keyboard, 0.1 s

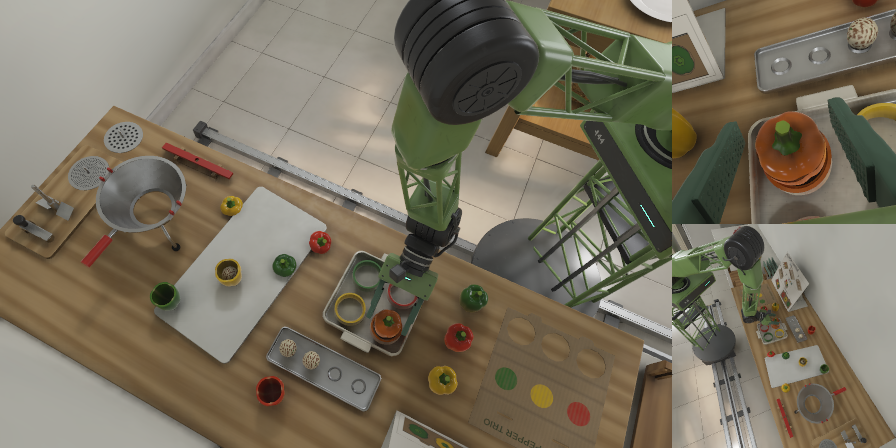R 115 971 242, -37 58 -73, -89 1 45, 70. Base. Camera 1055, 0 90 44, 100 -1 0

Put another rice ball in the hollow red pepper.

> a7 r16 s2 x23
